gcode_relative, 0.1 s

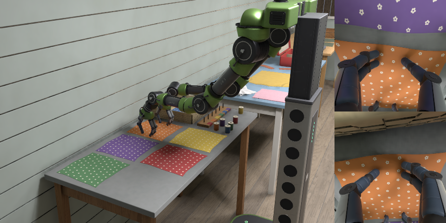R 708 -101 17, 0 0 -100, -100 3 0, 45, tips 0 -32 146, 12 31 147, -12 30 146. L 713 89 17, 0 0 -100, 100 -3 0, 45, tips 0 32 145, 12 -31 146, -12 -30 146. Base. Camera -421 1783 897, 48 -81 -35, -86 -50 -1

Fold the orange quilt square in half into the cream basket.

T1 G91 G1 X0.0 Y0.0 Z0.0 A0.0 B0.0 C0.0 S35.7
T2 G91 G1 X0.0 Y0.0 Z0.0 A0.0 B0.0 C0.0 S36.1
T2 M100 (index) 0.0 1.0 0.2
